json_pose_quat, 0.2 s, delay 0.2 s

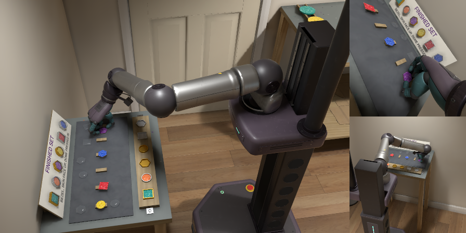R 625 -168 844, 0 0 -100, 85 52 0, 19, tips 17 23 107, 17 71 108, 6 44 74, -10 40 66, -21 39 59. Base. Camera 486 878 1917, -10 -71 -70, -99 15 -1
{"arm": {"position": [0.625, -0.168, 0.844], "rotation": [0.002, -0.490, -0.871, 0.002], "gripper": 0.019, "thumb": [0.017, 0.023, 0.107], "index": [0.017, 0.071, 0.108], "middle": [0.006, 0.044, 0.074], "ring": [-0.010, 0.040, 0.066], "little": [-0.021, 0.039, 0.059]}, "base": [0.000, 0.000, 0.000]}

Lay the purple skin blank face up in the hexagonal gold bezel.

{"arm": {"position": [0.625, -0.168, 0.841], "rotation": [0.001, -0.491, -0.871, 0.001], "gripper": 0.012, "thumb": [0.017, 0.028, 0.107], "index": [0.017, 0.066, 0.108], "ring": [-0.010, 0.040, 0.065]}}
